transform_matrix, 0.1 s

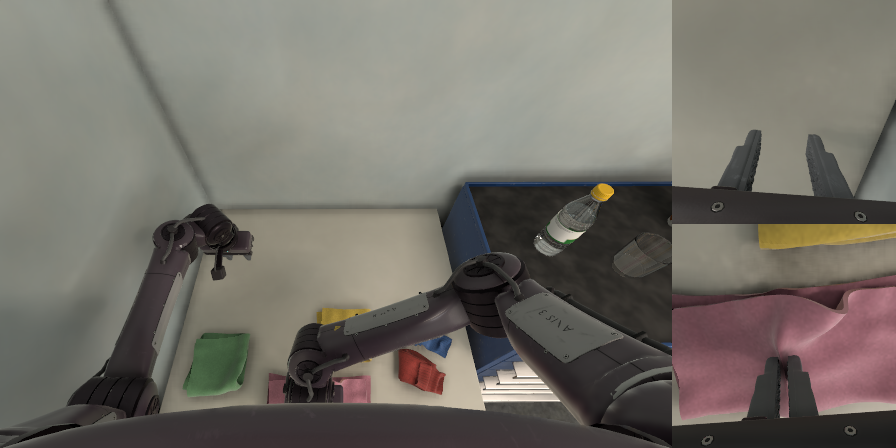R 204 43 846, 0 0 -100, -1 -100 0, 7. L 544 259 912, 21 0 -98, 1 100 1, 39. Base. Head 0 54. Camera 128 2 1641, 58 0 -82, 0 -100 0
right matrix: 1.000 -0.006 0.001 0.204 -0.006 -1.000 0.002 0.043 0.001 -0.002 -1.000 0.846; gripper: 0.007
left matrix: -0.978 0.008 0.208 0.544 0.009 1.000 0.004 0.259 -0.207 0.005 -0.978 0.912; gripper: 0.039
base: 0.000 0.000 0.000
head: 0.000 0.950

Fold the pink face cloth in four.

right matrix: 1.000 -0.015 0.000 0.207 -0.015 -1.000 0.010 0.050 0.000 -0.010 -1.000 0.871; gripper: 0.002
left matrix: -0.978 0.008 0.207 0.544 0.009 1.000 0.003 0.258 -0.207 0.005 -0.978 0.912
